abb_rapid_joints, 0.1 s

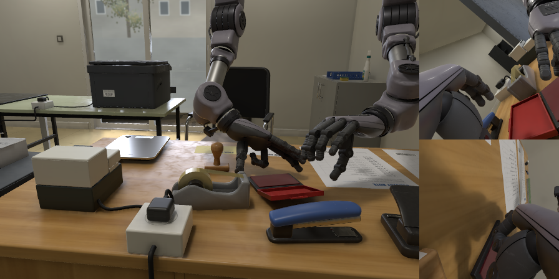R joints 10 -4 34 -122 58 -2, 389 -7 10, 53 37 -76, -62 78 -6, 75, tips 14 4 124, 22 42 63, 5 147 108, -20 145 97, -45 123 84. L joints -8 5 77 97 -38 -117, 432 127 77, 56 -28 -78, -51 62 -59, 63, tips 15 -8 124, 24 -86 126, 5 -86 125, -14 -86 122, -36 -86 109. Torso joints 658. Camera 1015 158 283, -87 -41 -28, -43 90 0
T_ROB_R: MoveAbsJ [9.8,-3.7,34.3,-121.6,57.5,-2.3], vmax, fine, tool0;
T_ROB_R: g_MoveTo 75.4;
T_ROB_R: Set_thumb [14.2,3.8,124.4];
T_ROB_R: Set_index [21.7,41.8,63.4];
T_ROB_R: Set_middle [5.0,146.6,108.2];
T_ROB_R: Set_ring [-20.1,144.5,97.3];
T_ROB_R: Set_little [-44.5,123.2,84.3];
T_ROB_L: MoveAbsJ [-8.0,4.7,77.1,96.8,-37.5,-116.8], vmax, fine, tool0;
T_ROB_L: g_MoveTo 63.3;
T_ROB_L: Set_thumb [15.3,-7.7,124.5];
T_ROB_L: Set_index [24.0,-86.0,125.6];
T_ROB_L: Set_middle [5.0,-86.1,125.3];
T_ROB_L: Set_ring [-14.3,-86.2,121.7];
T_ROB_L: Set_little [-36.3,-86.1,109.3];
Set_torso [658.4];

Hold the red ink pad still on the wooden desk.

T_ROB_R: MoveAbsJ [9.1,-4.1,35.2,-122.1,57.5,-1.8], vmax, fine, tool0;
T_ROB_R: g_MoveTo 74.6;
T_ROB_R: Set_thumb [15.2,4.8,124.5];
T_ROB_R: Set_index [21.3,41.4,63.9];
T_ROB_R: Set_middle [5.0,146.1,108.9];
T_ROB_R: Set_ring [-19.7,144.3,97.9];
T_ROB_R: Set_little [-44.6,123.9,83.6];
T_ROB_L: g_MoveTo 63.6;
T_ROB_L: Set_thumb [15.3,-7.2,124.5];
T_ROB_L: Set_index [23.9,-86.4,125.1];
T_ROB_L: Set_middle [5.0,-86.2,125.3];
T_ROB_L: Set_ring [-14.4,-86.7,121.7];
T_ROB_L: Set_little [-36.6,-86.5,109.3];
